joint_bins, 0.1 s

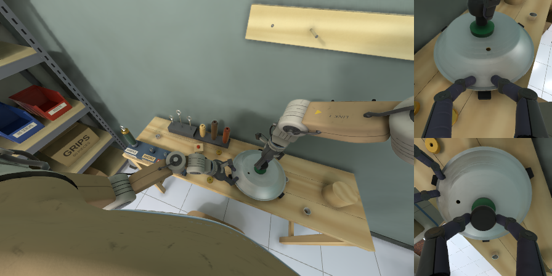R joints 95 -5 -134 68 -49 20 -155, 434 -108 121, -1 -1 -100, 81 -59 0, 38, tips 0 -27 145, 0 28 146. L joints 11 12 -37 89 -34 -35 107, 376 -4 57, 37 -64 -67, -86 -50 0, 26, tips 0 22 145, 0 -20 147. Torso joints 579. Base. Head 21 53. Camera 87 27 680, 56 21 -80, 35 -94 0

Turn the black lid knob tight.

127 129 130 128 126 127 135 47 128 128 128 128 128 128 128 128 128 128 128 128 128 54 128 128 128 128 128 128 128 128 128 128 128 128
